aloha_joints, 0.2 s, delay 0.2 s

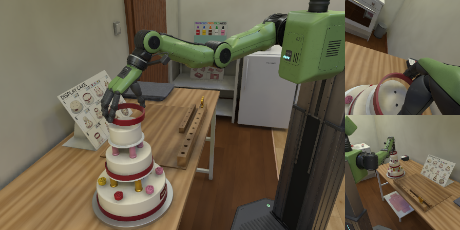R joints 76 -14 36 -75 -12, 758 19 341, 2 -6 -100, 92 39 0, 96, tips 14 -17 121, 21 107 124, 4 104 126, -12 100 122. Torso joints 769. Base. Camera 862 739 676, -30 -85 -44, -94 34 -3
[1.319, -0.249, 0.628, -1.311, -0.206, 1.00, 0.014, -0.017, 0.121, 0.021, 0.107, 0.124, 0.004, 0.104, 0.126, -0.012, 0.100, 0.122, 0.769, 0.000, 0.000, 0.000]

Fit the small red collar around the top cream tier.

[1.325, -0.257, 0.558, -1.233, -0.327, 0.96, 0.014, -0.001, 0.125, 0.020, 0.097, 0.127, 0.004, 0.098, 0.126, -0.012, 0.099, 0.122, 0.769, 0.000, 0.000, -0.001]
